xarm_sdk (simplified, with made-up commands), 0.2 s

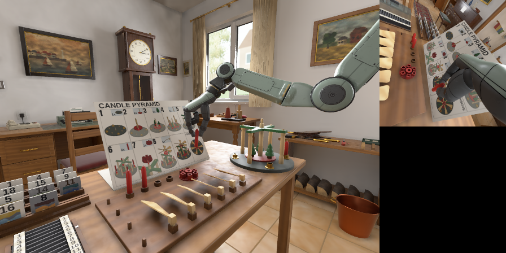R 532 457 140, 0 1 -100, 28 96 1, 2, tips 19 39 148, 22 67 150, 8 54 76, -13 51 67. Camera -105 724 273, 92 -35 -16, -35 -94 -1
arm.set_servo_cartesian([532.0, 457.4, 139.6, 179.5, -0.1, 163.9])
arm.set_gripper_position(12)
arm.move_thumb(19.4, 39.3, 147.9)
arm.move_index(22.1, 66.6, 149.8)
arm.move_middle(8.0, 53.5, 75.9)
arm.move_ring(-13.4, 51.3, 67.1)

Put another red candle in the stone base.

arm.set_servo_cartesian([562.1, 412.7, 139.2, 180.1, 0.2, 164.7])
arm.set_gripper_position(0)
arm.move_thumb(21.3, 53.4, 143.4)
arm.move_index(24.6, 51.6, 143.9)
arm.move_middle(7.9, 53.5, 75.7)
arm.move_ring(-13.3, 50.9, 67.3)
